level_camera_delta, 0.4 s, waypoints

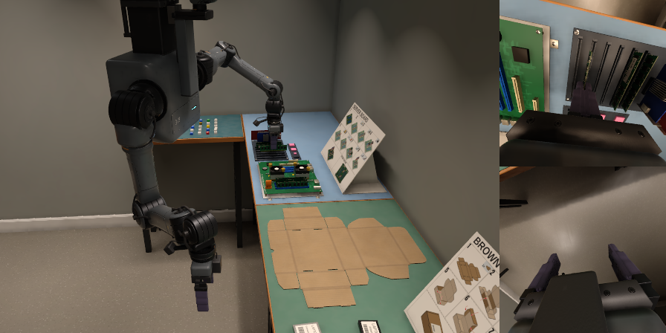R -128 798 852, 0 100 0, -4 0 -100, 94. L 107 834 1898, 0 100 0, -7 0 100, 2. Base. Camera 897, -1 45 90, 100 1 0

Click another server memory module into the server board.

R500500500 L536486361500500500498 B500500500
